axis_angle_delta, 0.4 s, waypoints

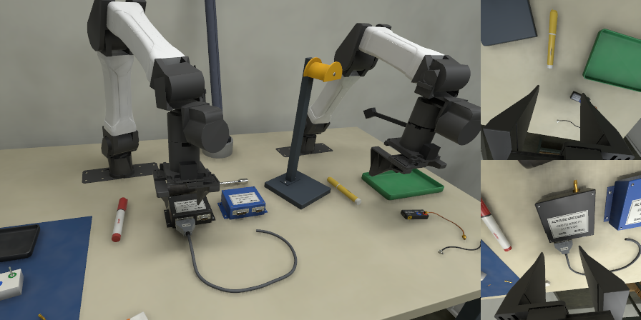R 337 -191 71, 17 -3 -98, 7 100 -2, 62. L 398 294 110, -6 -1 -100, 2 100 -1, 75. Camera 870 -305 464, -81 36 -47, 37 92 7

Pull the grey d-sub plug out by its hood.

right position: 0.7 0.2 -0.4; rotation: 0.31 -0.94 -0.15 1.8
